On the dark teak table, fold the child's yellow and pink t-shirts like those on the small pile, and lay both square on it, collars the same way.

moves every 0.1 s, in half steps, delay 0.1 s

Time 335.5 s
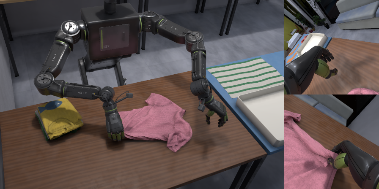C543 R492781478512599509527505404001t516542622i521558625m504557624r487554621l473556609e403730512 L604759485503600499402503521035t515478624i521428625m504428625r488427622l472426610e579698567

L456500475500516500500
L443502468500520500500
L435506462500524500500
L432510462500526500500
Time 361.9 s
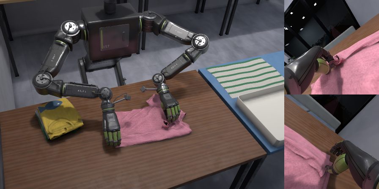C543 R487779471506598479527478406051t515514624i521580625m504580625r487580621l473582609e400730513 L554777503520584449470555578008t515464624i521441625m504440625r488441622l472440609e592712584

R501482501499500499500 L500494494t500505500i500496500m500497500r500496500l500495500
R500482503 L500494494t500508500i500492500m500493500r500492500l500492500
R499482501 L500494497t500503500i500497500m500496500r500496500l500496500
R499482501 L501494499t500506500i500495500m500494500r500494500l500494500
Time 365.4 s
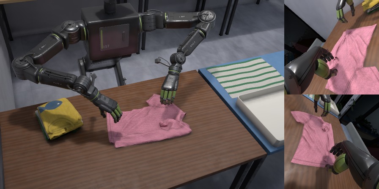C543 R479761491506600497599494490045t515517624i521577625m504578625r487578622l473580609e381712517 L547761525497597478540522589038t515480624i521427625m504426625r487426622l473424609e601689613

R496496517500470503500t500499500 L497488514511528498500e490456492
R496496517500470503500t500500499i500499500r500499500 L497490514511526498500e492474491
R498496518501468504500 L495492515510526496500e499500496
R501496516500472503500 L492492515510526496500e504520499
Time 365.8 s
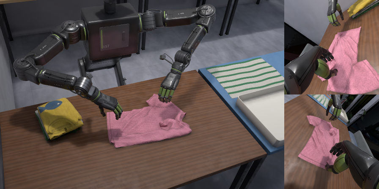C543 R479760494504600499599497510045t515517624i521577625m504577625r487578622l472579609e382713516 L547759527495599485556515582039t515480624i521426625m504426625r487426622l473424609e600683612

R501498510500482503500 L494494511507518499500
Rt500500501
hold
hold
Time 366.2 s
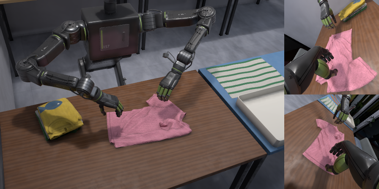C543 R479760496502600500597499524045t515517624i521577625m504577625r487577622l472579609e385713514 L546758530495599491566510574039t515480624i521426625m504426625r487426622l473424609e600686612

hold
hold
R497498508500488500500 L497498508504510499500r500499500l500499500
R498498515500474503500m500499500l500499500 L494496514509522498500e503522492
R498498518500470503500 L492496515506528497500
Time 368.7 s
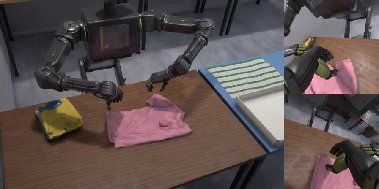C543 R478764514500600500511500599043t515518625i521576625m504576625r487576622l472579609e407716507 L537761545498600500595502469040t515481624i521425625m504425625r487424622l473423609e598695595

R499506517500472500500 L490506512500528500500e491498478
R498506515500472500500 L491508511500526500500
R499506514500474500500 L491506511500524497500t500501500
R499504511500480500500 L492506510499518499500
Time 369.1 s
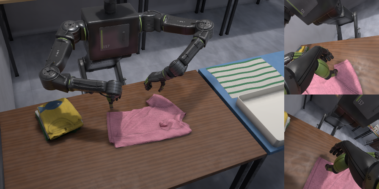C543 R478766517500600500486500599043t515518625i521576625m504576625r487576622l472579609e413717507 L535763548499600500585500448040t515481624i521425625m504425625r487424622l473423609e595694589

R500502508500488500500 L494504508500512500500
R498500504500494500500 L496500504500506500500
L499498501500502500500
hold
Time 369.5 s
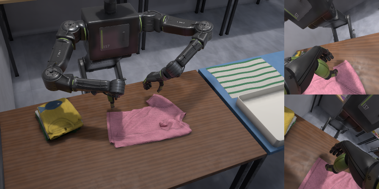C543 R478766519500600500478500598043t515518625i521576625m504576625r487576622l472579609e415718507 L534764549500600500581500441041t515481624i521425625m504425625r487424622l473423609e595695588

hold
R500506503 L497508503
R500516503 L497518506
R498530504500502500500 L495530510
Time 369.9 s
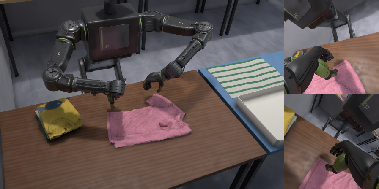C543 R478768519500600500478500598043t515518625i521576625m504576625r487576622l472579609e415718507 L534765549500600500581500441041t515481624i521425625m504425625r487424622l473423609e595695588

R497538506 L495540513501500501500
R495542507503502500500e498516504 L495546515e499520496
R497540506 L495544513e500518497
R497532506 L495534510e499516496
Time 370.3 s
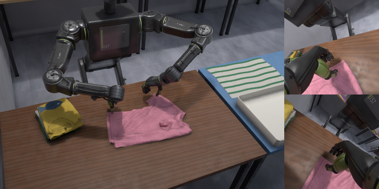C543 R478777520500600502479498598043t515518625i521576625m504576625r487576622l472579609e414722508 L533776552499600501581501441041t515481624i521425625m504425625r487424622l473423609e595700587

R497522503 L497524508501500501500e497510494
R499516501 L498516504e497508494
R499514501 L499514501
R499512501 L499512501
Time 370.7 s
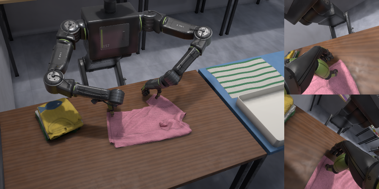C543 R478782520500600502479498598043t515518625i521576625m504576625r487576622l472579609e415724508 L533781553498600502581502441041t515481624i521425625m504425625r487424622l473423609e594703586

R499508501500502500500 L499508501
R499504501 L499504501
hold
hold
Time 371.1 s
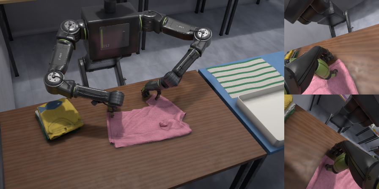C543 R478783520500600502480498598043t515518625i521576625m504576625r487576622l472579609e415725508 L533782553498600501581502441041t515481624i521425625m504425625r487424622l473423609e594703586

hold
hold
hold
hold
L497496500
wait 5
R499500501 L499500501
R499502501 L499502501
R499504501 L499502501
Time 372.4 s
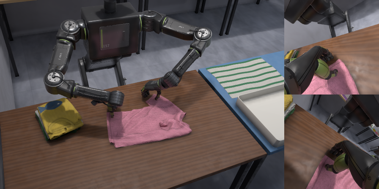C543 R478784520500600502480498598043t515518625i521576625m504576625r487576622l472579609e414725508 L533782553498600501581502441041t515481624i521425625m504425625r487424622l473423609e594704586

R499504501 L499502501
hold
Lt500500501
Rt500500499
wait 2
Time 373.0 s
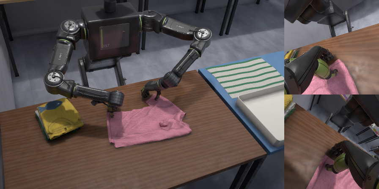C543 R478784520500600501480499598043t515518624i521576625m504576625r487576622l472579609e414725508 L533782553499600501581502441041t515481625i521425625m504425625r487424622l473423609e594704586

Lt499501500
hold
Rt500500501 L499502501
L500506500
hold
Lt499502500
Rt500501500
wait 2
Lt498503500
Rt500503500i500498500m500498500r500498500l500499500 Lt499500500i500502500m500502500r500502500l500502500
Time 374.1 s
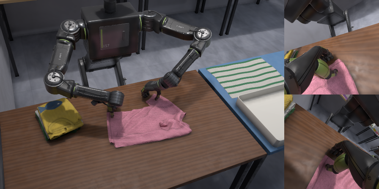C543 R478784520500600501480499598043t515518624i521576625m504576625r487576622l472579609e415725508 L533783553499600501581501441040t515481624i521425625m504425625r487424622l473423609e594704586

Rt500504500m500499500r500494500l500494500 Lt499498500i500501500m500501500r500506500l500506500
R500502500t500501500i500499500m500499500r500498500l500498500 L503502500t499500500m500501500r500503500l500502500
R500502497t500502500i500499500r500495500l500494500 L503500500t500499500r500505500l500505500
R500502497t501506499i500497500m500498500 L501502499t500495500i500503500m500502500
R500502497t500504500i500495500m500495500 L501502499t500497500i500504500m500505500l500503500
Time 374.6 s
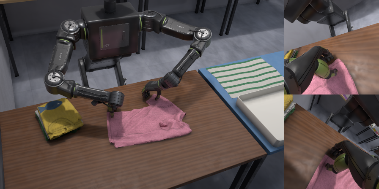C543 R478784519500600501480499598039t515520624i521574625m504575625r487572622l472575609e415725508 L534783552499600501581502441037t515479624i521426625m504426625r487429622l473426609e594704586

R500502497t500504500r500496500l500496500 L503500500t500498501i500504500r500503500l500503500
R499502499i500495500m500495500 L503500500t499497500i500504500m500505500
R499502499t500503500i500495500m500495500r500495500l500495500 L503502497i500504500m500505500r500504500l500504500
R499502496t500503500i500495500m500495500l500497500 L503502497500500500500t500497500i500504500m500505500
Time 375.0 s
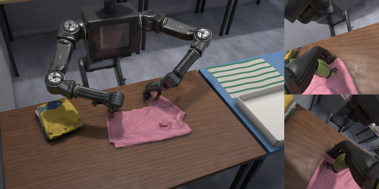C543 R478784518500600501480499598029t515524624i521568625m504569625r487567622l472569609e415725508 L534783552499600501581502441027t515474624i521431625m504432625r487433622l473431609e594704586

Rt500503500i500495500m500495500r500496500l500496500 Li500504500m500505500r500505500l500505500
R500502497t500503500i500496500m500495500r500497500 L503502500t499498501i500504500m500504500r500503500l500503500
R500502497t500503500i500495500m500495500r500496500l500496500 L504502499t499498501i500504500m500505500r500505500l500505500
R499502496t499503501m500495500 L503502497t500497500i500504500r500503500l500503500
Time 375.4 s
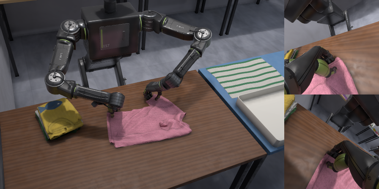C543 R478784517500600501480499598019t516529624i521562625m504563625r487562622l472564609e416725508 L535783551499600501581502441018t515471624i521436625m504438625r487438622l472436609e594704586

Rt499500500i500499500m500499500r500494500l500494500 L501502499t500497500i500504500m500505500r500504500l500504500
R499502499t500505499i500497499m500498499r500494500l500494500 L501502499t500497500i500504500r500503500
R499502499t501509497i500494498m500497498r500494500l500494500 L503502500i500504500
R499502499t501510497i500493498m500496499 Lt499497501
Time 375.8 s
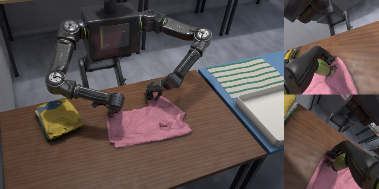C543 R479784517500600501480499598012t515532623i521558625m504560625r487556622l472558610e416725508 L536783550499600501581502441009t516466624i521441625m504443625r487442622l472440609e594704586

Lt499501500i500501500r500504500l500504500
Rt500504499 Lt500496499i500503499m500503499r500506500l500507500
Lt500491497i500505498m500505499r500506500
Rt500503500m500499500r500499500l500499500 Lt501489497i500506498
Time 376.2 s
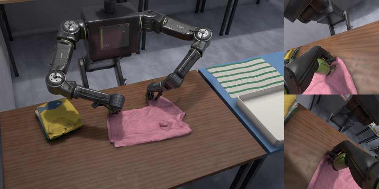C543 R479784516500600502480498598001t516539622i521554624m504556624r487554622l472556610e416725508 L536783550499600501581502441006t515465624i521443625m504444625r487446622l472444609e594704586

Ri500498500
Rt500504500i500497500m500498500r500498500 Lr500501500l500501500
Rt500504499l500498500 Li499504499m500503499r500501500
Rt500505499i499496499m500498500r500498500 L499500501l500501500
Ri499495498m500498499r500498500l500497500 Lt501492498r500501500
Rt500506498m500498499 Li500505499l500501500
